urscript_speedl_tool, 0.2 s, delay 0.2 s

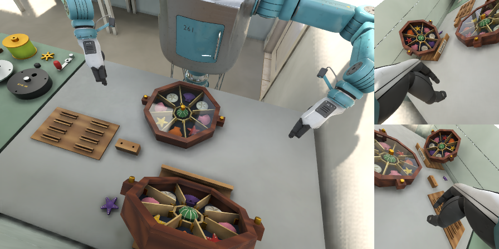R -267 503 511, 0 100 1, 25 1 -97, 13, tips 15 27 124, 15 66 125, 6 44 74. L 391 498 310, 0 100 0, 77 0 64, 15, tips 15 -26 124, 15 -68 126, 6 -43 74. Base. Camera 629, 6 84 54, 100 -7 0

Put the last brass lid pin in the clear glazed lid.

speedl(in_tool([-0.031, -0.021, -0.008, -0.02, 0.03, -0.31]), a=5) # right
rq_move(220) # right
set_thumb([0.000, 0.000, 0.000]) # right
set_index([0.000, 0.000, 0.000]) # right
set_middle([0.000, 0.000, 0.000]) # right
speedl(in_tool([0.000, 0.000, 0.000, 0.00, 0.00, 0.00]), a=5) # left
rq_move(216) # left
set_thumb([0.000, 0.000, 0.000]) # left
set_index([0.000, 0.000, 0.000]) # left
set_middle([0.000, 0.000, 0.000]) # left
set_base([0.000, 0.000, 0.00])
